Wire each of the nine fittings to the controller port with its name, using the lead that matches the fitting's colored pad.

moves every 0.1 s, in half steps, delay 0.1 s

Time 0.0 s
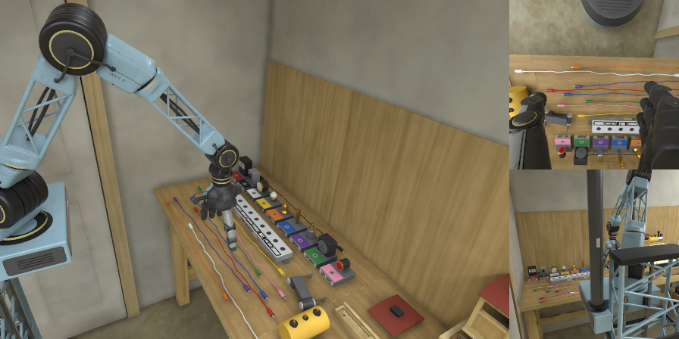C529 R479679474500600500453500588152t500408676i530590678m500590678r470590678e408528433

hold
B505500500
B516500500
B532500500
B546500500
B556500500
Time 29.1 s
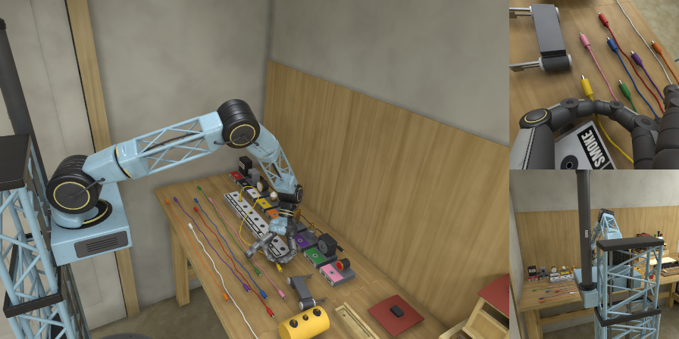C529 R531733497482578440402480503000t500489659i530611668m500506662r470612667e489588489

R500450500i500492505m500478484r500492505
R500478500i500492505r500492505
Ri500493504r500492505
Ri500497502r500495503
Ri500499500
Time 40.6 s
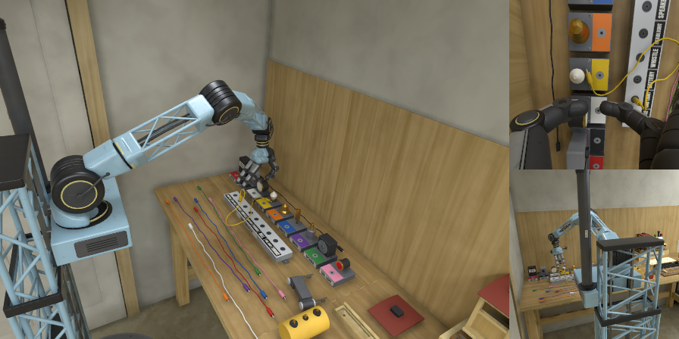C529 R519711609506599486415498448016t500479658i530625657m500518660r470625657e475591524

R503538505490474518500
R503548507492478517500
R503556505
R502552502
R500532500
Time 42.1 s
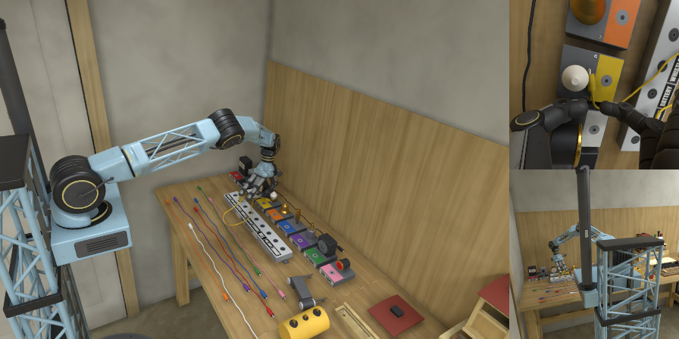C529 R520733610494598480423483438016t500479658i530625657m500518660r470625657e477615531

R500516500
hold
hold
Rr500499501
hold
R500500500500502500500r500498501
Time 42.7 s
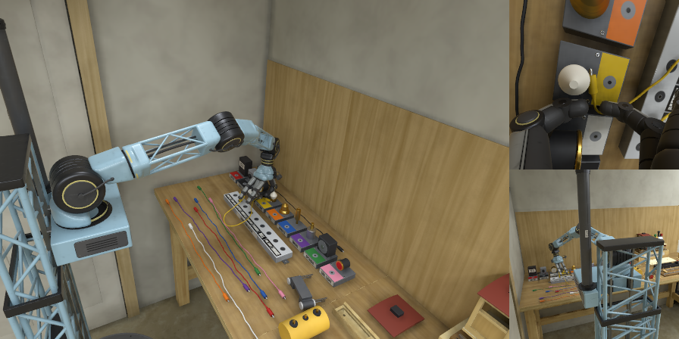C529 R520735611495598480423483438016t500479658i530625657m500518660r470626656e477616532

R500504500
Rr500499501
hold
hold
Rt500503501m500496500
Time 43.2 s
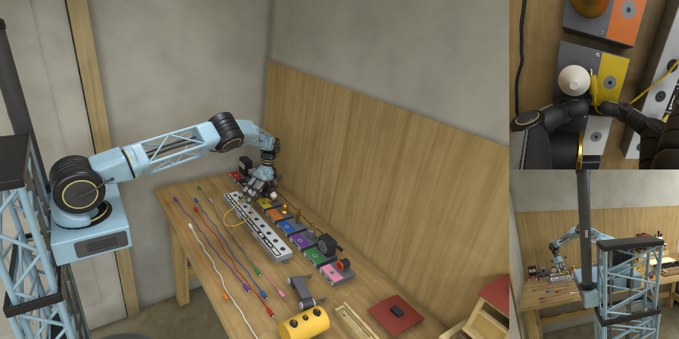C529 R520736611494598480423483439016t500480657i530625657m500518660r470626656e477616532

Rt500504501m500495500r500499501
Rt500504501m500495500
Rt500504500m500495500
Rt500504500m500495500
Rm500495500
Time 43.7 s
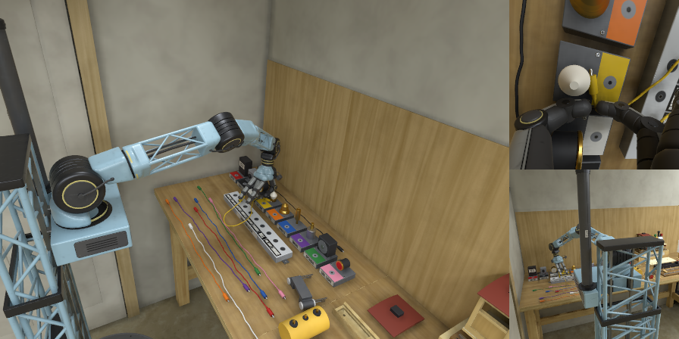C529 R520736611494598480423483439004t500485658i530625657m500512660r470626656e477616532

Rt500504500m500495500
Rt500504500m500495500
Rt500504500m500494500
Rt500504500
Rt500501499m500497498
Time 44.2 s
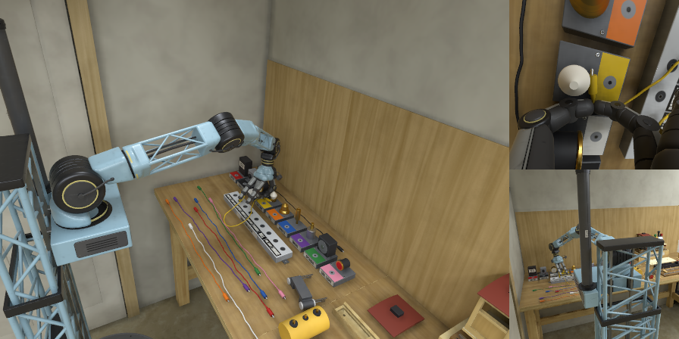C529 R520736611494598480423483439000t500488659i530625657m500507662r470626656e477616532

Rt500510493i500497503m500483488r500496504
Rt500519486i500493506m500470476r500493506
Rt500525481i500493506m500462466
R498498500i500492506m500463466r500492506
R496494499i500492506r500493506
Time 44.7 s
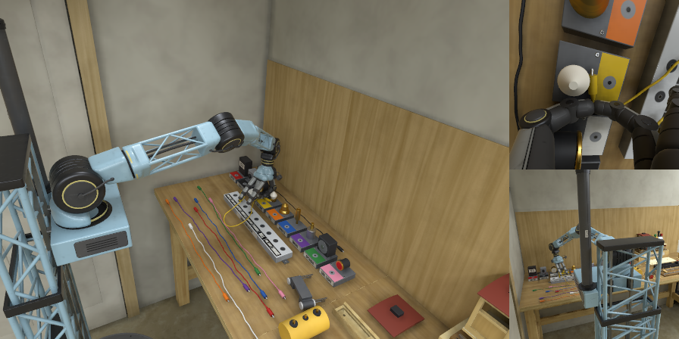C529 R520736610494598480423483438000t500489658i530617663m500507661r470622659e477616532

R493486494i500492506r500492506
R491480488i500492505r500492506
R489472477i500492505r500492506
R486462470t500523482i500493504m500464468r500492505
R488464473t500520485i500492505m500468473r500492505
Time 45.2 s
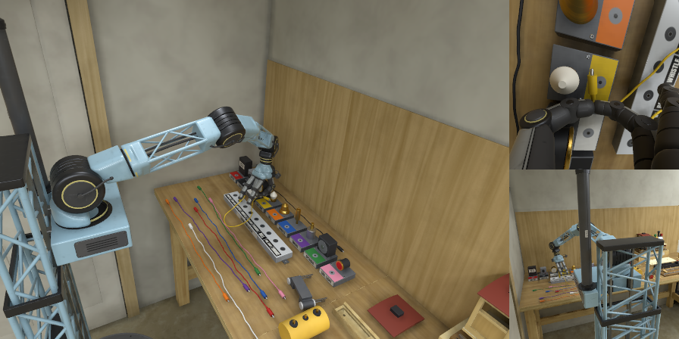C529 R517730606495598480423483439000t500489658i530605671m500507661r470611667e478607527

R493480484t500517488i500492505m500472478r500492505
R499496496t500514491i500491504m500476483r500492505
Rt500512492i500496502m500479486r500492505
Ri500499500r500491504
Ri500499500m500479485r500494503
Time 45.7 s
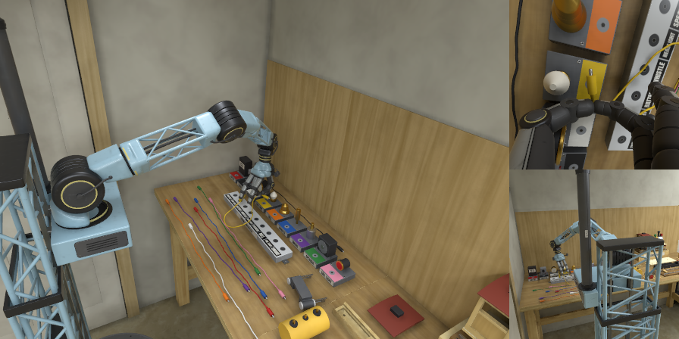C529 R516728604494598480423483439000t500489659i530596676m500507662r470599675e478604525

Ri500499500
R488496479i500499500r500498501
R473490449500504500500i500499500
R474488416500508500500t500513491m500478484e517436434
R487490396500510500500t500516489m500475481e522440421
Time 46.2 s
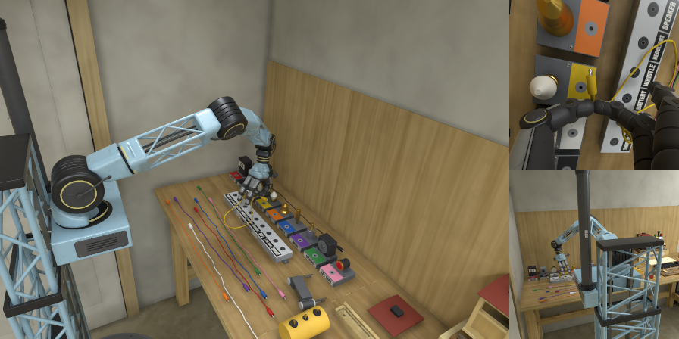C529 R513726596494598481421484441000t500489659i530594677m500507662r470594677e480596519

R503498388500510502500t500518487m500471477
R514500384500512502500t500520485i500501500m500468473
R520504386500514502500t500521484m500466471
R523508388500514502500t500518487i500497501m500470477r500497501
R524510397500510500500t500515489i500495502m500475481r500496502
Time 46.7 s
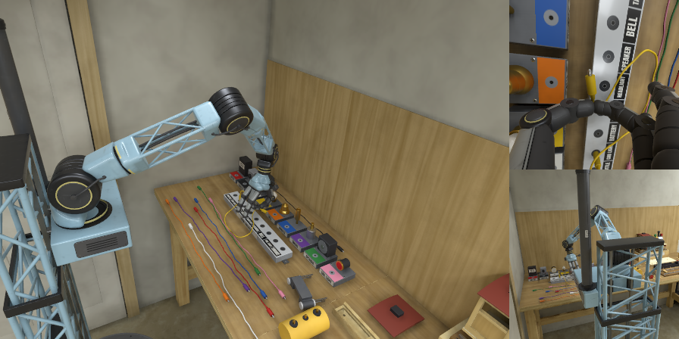C529 R515727567492598482415484449000t500489659i530594677m500507662r470594677e485585499

R521510406500508500500t500513492m500479485r500497501
R516514422498506500500i500499500r500499500
R512520437498504502500i500502499r500502499
R508528463i500503499
R504532482i500503499
